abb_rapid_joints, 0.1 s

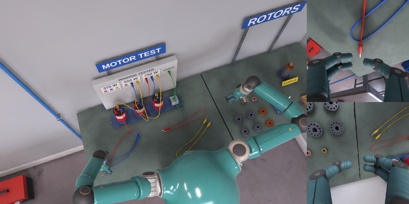R joints 119 117 -85 120 116 -81 -60, 393 -379 193, 9 20 -98, 1 98 20, 23, tips 0 -20 129, 12 19 131, -12 19 130. L joints 51 129 -61 132 -88 56 -100, 268 501 42, -10 20 -97, -65 -76 -9, 22, tips 0 20 130, 12 -19 131, -12 -19 131. Torso joints 394. Base. Camera -91 204 1548, 42 -8 -90, -30 -95 -5
T_ROB_R: MoveAbsJ [118.6,116.8,-84.7,120.1,115.6,-81.2,-60.5], vmax, fine, tool0;
T_ROB_R: g_MoveTo 22.5;
T_ROB_R: Set_thumb [0.0,-20.4,129.3];
T_ROB_R: Set_index [11.5,19.4,130.7];
T_ROB_R: Set_middle [-11.5,19.0,130.4];
T_ROB_L: MoveAbsJ [51.3,129.2,-60.9,132.0,-88.3,56.3,-100.1], vmax, fine, tool0;
T_ROB_L: g_MoveTo 21.9;
T_ROB_L: Set_thumb [0.0,19.9,129.6];
T_ROB_L: Set_index [11.5,-19.0,130.6];
T_ROB_L: Set_middle [-11.5,-19.1,130.7];
Set_torso [393.7];
Set_base [0.0,0.0,0.0];

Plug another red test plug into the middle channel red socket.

T_ROB_R: g_MoveTo 22.7;
T_ROB_R: Set_thumb [0.0,-21.0,129.2];
T_ROB_R: Set_index [11.5,19.1,130.9];
T_ROB_R: Set_middle [-11.5,19.1,130.3];
T_ROB_L: MoveAbsJ [51.3,129.0,-60.7,132.1,-88.4,56.6,-99.8], vmax, fine, tool0;
T_ROB_L: Set_thumb [0.0,19.5,129.7];
T_ROB_L: Set_index [11.5,-18.3,130.7];
T_ROB_L: Set_middle [-11.5,-19.4,130.6];
